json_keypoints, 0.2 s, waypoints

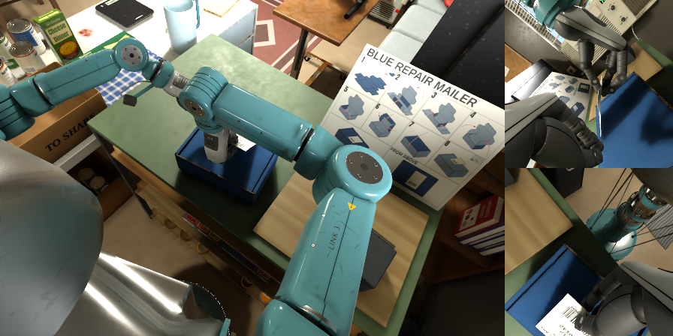R 485 -60 150, 70 -15 -70, -70 7 -71, 0, tips 15 40 124, 21 50 125, 2 49 123. L 540 39 139, 13 -27 -96, -8 96 -28, 0, tips 14 -39 123, 21 -48 125, 4 -49 124. Base. Camera 108 -182 720, 50 9 -86, 32 -94 9
{"right": {"points": [401.0, -42.0, 234.4, 491.5, -61.0, 157.3, 477.5, -59.5, 143.1], "thumb": [15.0, 40.4, 123.6], "index": [21.3, 49.8, 125.0], "middle": [2.0, 49.0, 123.4]}, "left": {"points": [525.1, 70.9, 253.5, 539.4, 48.6, 136.0, 541.0, 29.4, 141.5], "thumb": [13.6, -38.7, 123.3], "index": [21.3, -47.7, 124.7], "middle": [3.7, -49.3, 124.2]}, "base": [0.0, 0.0, 0.000]}

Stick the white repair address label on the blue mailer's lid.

{"right": {"points": [388.5, -40.7, 218.7, 480.5, -60.0, 143.4, 466.7, -58.5, 128.9], "thumb": [18.8, 69.6, 108.5], "index": [18.7, 30.6, 115.0], "middle": [5.5, 38.2, 116.9]}, "left": {"points": [525.1, 70.8, 253.6, 539.3, 48.5, 136.1, 540.9, 29.4, 141.6], "thumb": [14.1, -42.1, 122.2], "index": [22.0, -49.2, 124.8], "middle": [3.7, -49.4, 124.2]}, "base": [0.1, 0.0, 0.000]}
